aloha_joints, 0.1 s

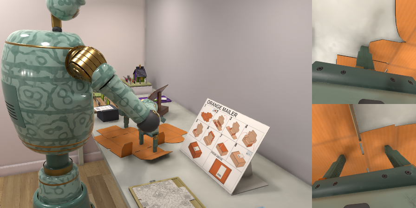R joints 42 24 -64 87 76 -104 87, 423 -128 815, 1 0 -100, -2 -100 0, 100. L joints 52 20 -67 65 80 -96 69, 504 173 812, 0 4 -100, -1 -100 -4, 0. Torso joints 407. Base. Camera -445 -1137 1456, 64 71 -30, 75 -67 3
[0.909, 0.357, -1.164, 1.130, 1.393, -1.681, 1.196, 0.00, 0.731, 0.424, -1.124, 1.522, 1.334, -1.817, 1.524, 0.91, 0.407, 0.000, 0.000, 0.000]

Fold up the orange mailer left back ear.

[0.912, 0.369, -1.144, 1.154, 1.429, -1.684, 1.190, 0.00, 0.719, 0.418, -1.125, 1.499, 1.311, -1.780, 1.495, 0.91, 0.406, 0.000, 0.000, 0.000]
